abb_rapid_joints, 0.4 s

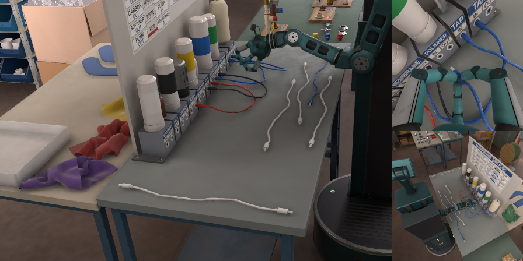R joints 100 9 102 27 -31 133, -4 -547 65, -19 -69 -70, -32 72 -62, 11, tips 0 -10 135, 13 8 137, -13 8 136. Torso joints 661. Base. Camera 1778 -41 850, -80 -33 -50, -32 94 -12
MoveAbsJ [100.4,8.6,101.9,26.9,-31.2,133.4], vmax, fine, tool0;
g_MoveTo 10.9;
Set_thumb [0.0,-10.3,135.4];
Set_index [13.4,7.8,136.7];
Set_middle [-13.3,7.7,136.4];
Set_torso [660.8];
Set_base [0.0,0.0,0.0];

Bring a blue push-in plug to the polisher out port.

MoveAbsJ [97.8,14.8,84.8,15.5,-14.9,136.2], vmax, fine, tool0;
g_MoveTo 0.0;
Set_thumb [0.0,-9.7,135.6];
Set_index [-0.5,3.8,126.7];
Set_middle [1.6,3.5,125.5];
